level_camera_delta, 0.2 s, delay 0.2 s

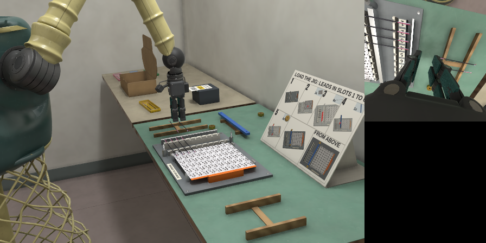R -54 537 1594, 0 100 0, -18 0 98, 28. Base. Camera 642, -2 33 94, 100 7 0

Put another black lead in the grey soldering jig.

R495500519500526500504 B500500500
